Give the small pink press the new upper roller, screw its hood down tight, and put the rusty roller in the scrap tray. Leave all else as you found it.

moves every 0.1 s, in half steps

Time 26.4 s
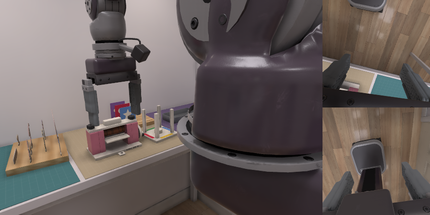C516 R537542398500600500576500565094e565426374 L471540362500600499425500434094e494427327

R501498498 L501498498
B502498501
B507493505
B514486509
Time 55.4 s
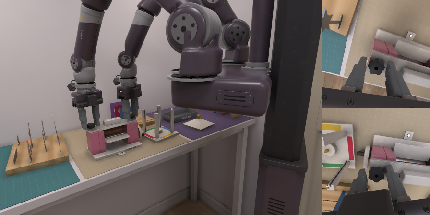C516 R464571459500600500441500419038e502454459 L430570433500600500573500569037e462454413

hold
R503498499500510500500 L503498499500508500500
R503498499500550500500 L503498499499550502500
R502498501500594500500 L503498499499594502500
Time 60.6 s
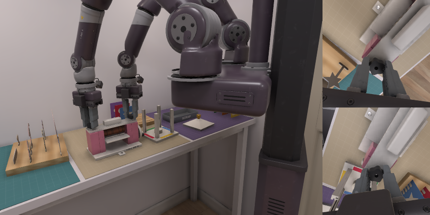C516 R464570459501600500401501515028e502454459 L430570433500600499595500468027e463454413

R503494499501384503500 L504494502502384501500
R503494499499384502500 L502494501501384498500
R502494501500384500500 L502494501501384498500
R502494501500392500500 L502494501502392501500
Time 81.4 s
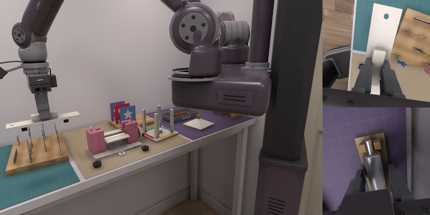C516 R563596584500600500582500558043e563486537 L408550402500600500442500582019e458445391

R501496498500500500460
R501498498500500500472
hold
hold
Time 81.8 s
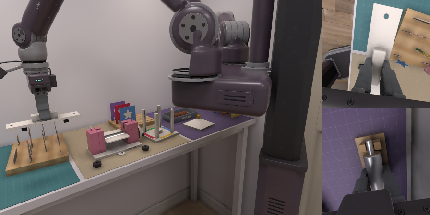C516 R563596584500600500581500558027e563486537 L408550402500600500442500582019e458445391

hold
R502480496
R502460496
R501446498
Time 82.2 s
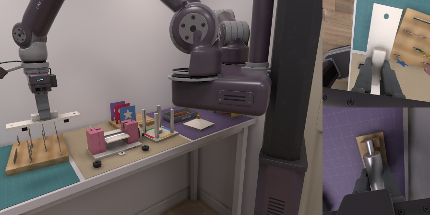C516 R563591584500600500581500558027e563483536 L408550402500600500442500582019e458445391

R500436496
R499416497
R499396497
R494386490500498500500
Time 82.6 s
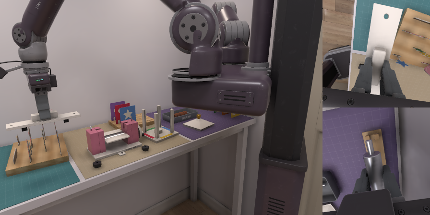C516 R563572583500600501581500558027e563469533 L408550402500600500442500582019e458445391

R484388478500494500500
R465416452498486499500
R442448426497476501500
R431474413499472502500
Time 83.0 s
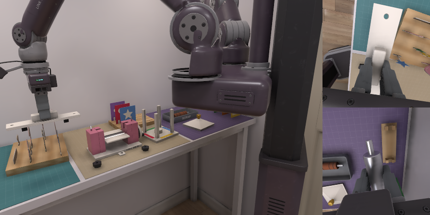C516 R553557572500600501573500568027e559452524 L408550402500600500442500582019e458445391

R426488409500472500500
R426494406498470499500
R426496406497470501500
R427496407499470502500
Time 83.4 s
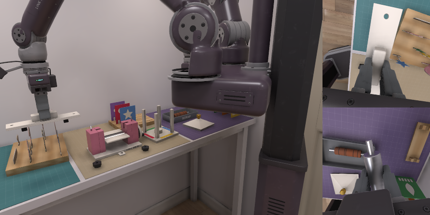C516 R536557552500600500556499583027e549444514 L408550402500600500442500582019e458445391

R427496407499470502500
R427496407499470502500
R426496406499470502500
R425496408499470502500
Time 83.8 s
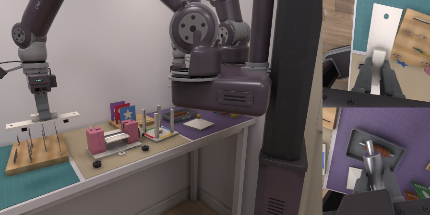C516 R519557533500600501536499593027e539439503 L408550402500600500442500582019e458445391

R427496407497470501500
R427496407497472501500
R427496407499472502500
R427496407499470502500
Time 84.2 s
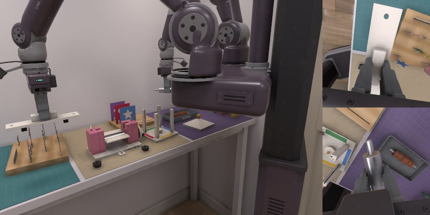C516 R503557513500600501515499599027e529438492 L408550402500600500442500582019e458445391

R427496407499470502500
R426496409499470502500
R426496409497470501500
R427496407497470501500
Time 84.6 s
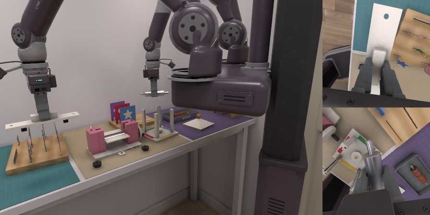C516 R486557493501600500492500600027e520439480 L408550402500600500442500582019e458445391

R427496407499470502500
R427496407499470502500
R426496409499470502500
R426496409499470502500
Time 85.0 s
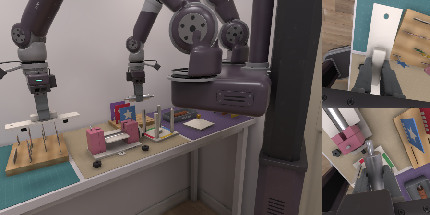C516 R469557474500600501470499595027e512443468 L408550401500600500442500582019e458445391

R426496409497470501500
R427496407497470501500
R428498410499470502500
R435514418499474502500
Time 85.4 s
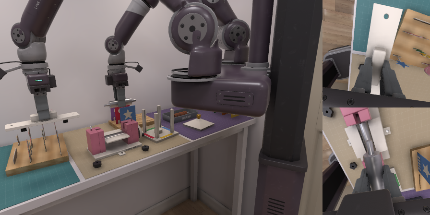C516 R453558454501600501450500586027e503450457 L408550401500600500442500582019e458445391

R448534432499478502500
R470546459
R490546488498496504500
R500528500
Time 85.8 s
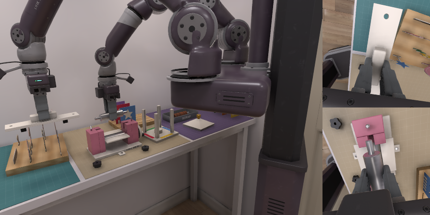C516 R447568447500600500443500582027e497461452 L407551401500600500442500582019e458445391

hold
hold
hold
hold
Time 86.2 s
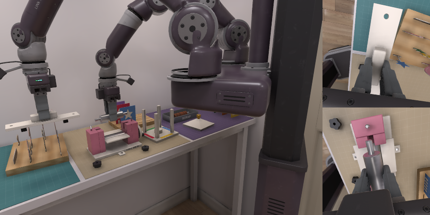C516 R447568447500600500443500582027e496461452 L408550401500600500442500582019e458445391

hold
R505496503
hold
R504494502
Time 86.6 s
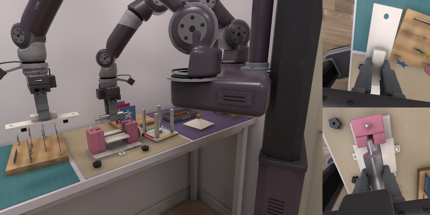C516 R447568447500600500443500582027e497461452 L408550401500600500442500582019e458445391

hold
hold
R504496502
R504504502
R502518501
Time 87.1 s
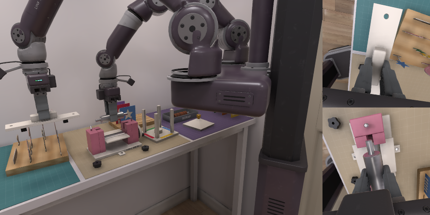C516 R447570448500600500443500582027e496462452 L408550401500600500442500582019e458445391

R501526498
R501526498500500500500
R503522499
R504520502
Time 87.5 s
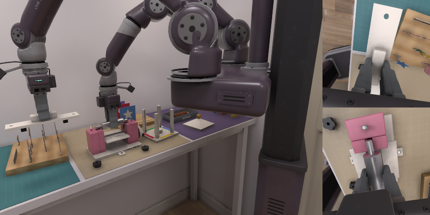C516 R447576447500600500443500582027e494467452 L407550401500600500442500582019e458445391

R502520501
R504522502
R504522502
R502520501
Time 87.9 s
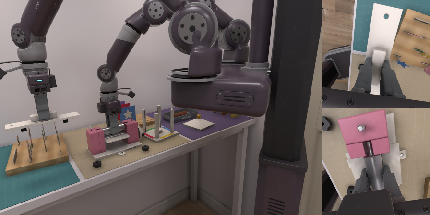C516 R447582447500600500443500582028e493471452 L408550401500600500442500582019e458445391

R502514501
hold
hold
hold
R504504502500500500517
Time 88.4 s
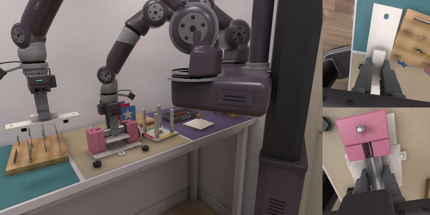C516 R447583447500600500443500582028e492473451 L408550401500600500442500582019e458445391

hold
hold
hold
R503486499
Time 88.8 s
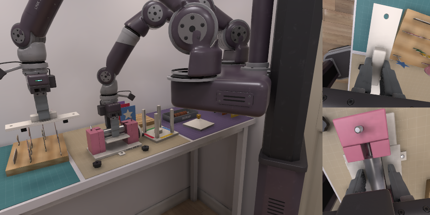C516 R447584448501600500443500582045e492474451 L407551401500600500442500582019e458445391

R503468499
R504450500
R504440500
R510428503500502500500 L510498510
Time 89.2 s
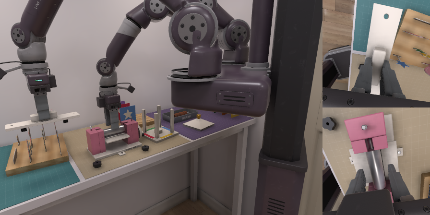C516 R447574447500600500443500582045e495466452 L408550401500600500442500582019e458445391

R522412510500508500500 L526500528
R548422521500520500500 L545504547
R580456533500534500500 L564506568
R602484543499542497500 L573508580
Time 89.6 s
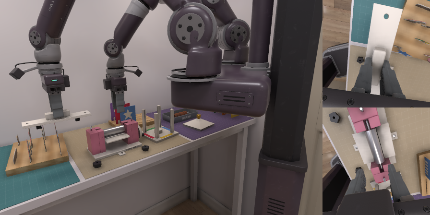C516 R456560451499600500456499590045e504450454 L416552411500600500442500582019e462443397

R607496546499546497500 L576508583
R608500544501546498500 L577510584
R608502544501546498500 L576510583
R604502542501546498500 L577510582
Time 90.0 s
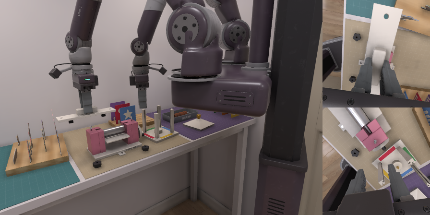C516 R479559460499600500489500599045e514441460 L433555429499600499442500582019e469441408

R598500541501542498500 L577510582
R583500535501534498500 L564514571
R560500523499524497500 L546524550
R533500511501514498500 L524532527
